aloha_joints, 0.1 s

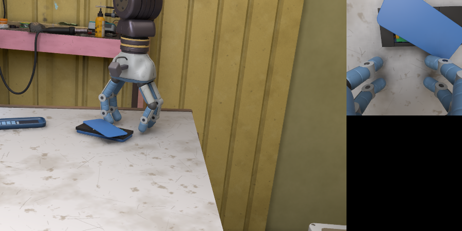R joints 50 40 94 0 46 -30, 682 -462 20, 1 0 -100, 94 -34 1, 60, tips 18 -38 147, 18 38 147, -18 38 147, -18 -38 147. Torso joints 388. Camera 603 391 288, -2 -96 -28, -100 -1 9
[0.869, 0.691, 1.632, 0.005, 0.809, -0.528, 0.47, 0.018, -0.038, 0.147, 0.018, 0.038, 0.147, -0.018, 0.038, 0.147, -0.018, -0.038, 0.147, 0.388]

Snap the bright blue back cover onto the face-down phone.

[0.847, 0.706, 1.603, 0.005, 0.823, -0.507, 0.47, 0.018, -0.038, 0.147, 0.018, 0.038, 0.147, -0.018, 0.038, 0.147, -0.018, -0.038, 0.147, 0.388]
